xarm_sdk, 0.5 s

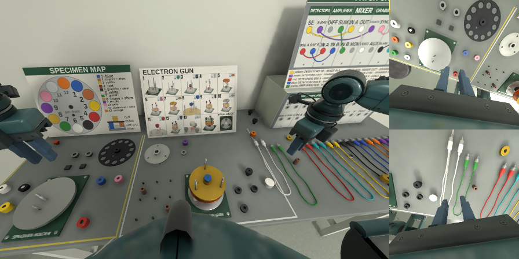R 365 -353 122, 0 0 -100, 42 -91 0, 29. L 343 342 190, 0 0 -100, 16 -99 0, 23. Base. Camera 112 -7 463, 73 -6 -68, -9 -100 0
right.set_servo_cartesian([365.0, -353.1, 121.5, -179.8, 0.1, 24.8])
right.set_gripper_position(223)
left.set_servo_cartesian([343.3, 341.9, 190.1, -179.8, 0.0, 9.1])
left.set_gripper_position(177)
base.move(0.0, 0.0, 0.0)

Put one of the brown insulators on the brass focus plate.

right.set_servo_cartesian([382.2, -425.4, 68.7, -180.1, 0.1, 12.6])
left.set_servo_cartesian([343.7, 341.9, 190.2, -179.8, 0.0, 9.1])
